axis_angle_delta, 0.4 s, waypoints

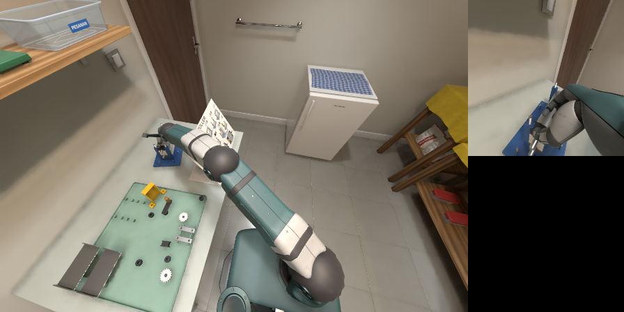R 478 708 168, -20 47 -86, 92 38 -1, 15, tips 15 25 124, 15 69 125, 6 43 74. Base. Camera 12 189 803, 59 13 -80, 21 -98 0

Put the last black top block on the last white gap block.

position: 0.0 0.0 0.0; gripper: 0.9; thumb: 0.0 0.4 0.0; index: 0.0 -0.5 0.0; middle: 0.0 0.0 0.0
base: 0.0 0.0 0.0
